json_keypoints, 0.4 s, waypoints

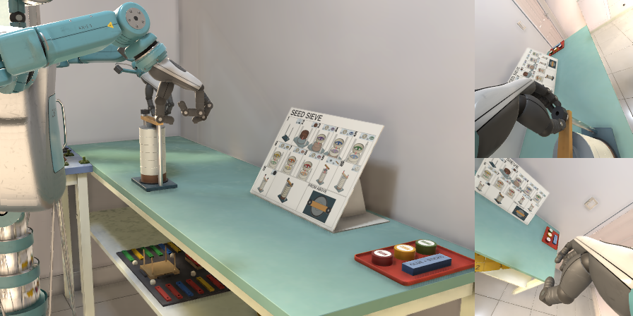R 411 -401 1099, 0 0 -100, 100 0 0, 21, tips 16 21 106, 17 72 107, 6 44 74. L 440 362 1025, 1 1 -100, -73 68 0, 24, tips 14 -27 124, 25 -67 126, 6 -66 126. Base. Camera 251 -1492 1273, 24 95 -21, 97 -24 0
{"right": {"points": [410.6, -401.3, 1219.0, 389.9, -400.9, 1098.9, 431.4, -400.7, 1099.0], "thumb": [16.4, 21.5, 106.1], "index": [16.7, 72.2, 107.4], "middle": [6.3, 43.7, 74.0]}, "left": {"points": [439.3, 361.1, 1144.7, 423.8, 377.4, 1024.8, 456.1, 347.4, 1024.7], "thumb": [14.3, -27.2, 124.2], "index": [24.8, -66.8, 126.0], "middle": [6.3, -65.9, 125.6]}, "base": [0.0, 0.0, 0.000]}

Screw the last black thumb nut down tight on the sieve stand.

{"right": {"points": [410.2, -401.0, 1219.3, 389.3, -400.6, 1099.3, 431.2, -400.3, 1099.4], "thumb": [16.0, 20.9, 106.9], "index": [16.0, 72.3, 107.3], "middle": [6.3, 43.7, 74.1]}, "left": {"points": [438.1, 361.5, 1144.0, 438.4, 377.1, 1024.1, 438.4, 347.5, 1023.9], "thumb": [16.8, -40.3, 120.5], "index": [23.1, -56.6, 123.2], "middle": [6.1, -58.1, 122.8]}, "base": [0.0, 0.2, 0.000]}
